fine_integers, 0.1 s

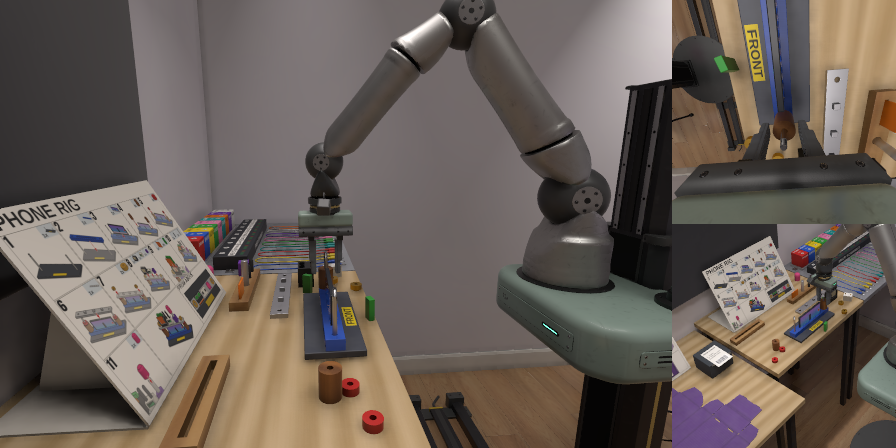R 501 -108 879, 0 0 -100, 100 0 0, 40. Base. Camera 548 654 1129, -9 -98 -20, -100 9 -1
50138,-10793,87913,-22162,-22252,-31,4000,0,0,0

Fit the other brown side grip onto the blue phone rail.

50187,-9987,90213,-22177,-22240,-25,4000,2,10,0
